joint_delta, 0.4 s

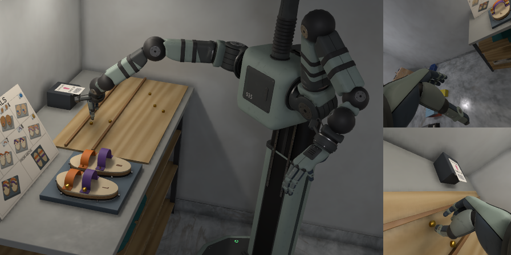R joints 99 32 3 53 47 -23 46, 478 -597 50, 0 0 -100, -26 -97 0, 14, tips 12 21 105, 12 58 106, 5 36 62, -9 34 55. L joints 159 1 -75 134 -57 -13 -44, 327 416 297, -1 -1 -100, -100 -1 1, 81, tips 13 10 103, 18 -89 104, 3 -90 105, -11 -90 102. Torso joints 764. Base. Camera 1247 1149 1051, -52 -71 -48, -83 55 9

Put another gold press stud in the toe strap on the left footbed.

R500498501500501500501501t500500500i500500500m500500500r500500499 B500500500
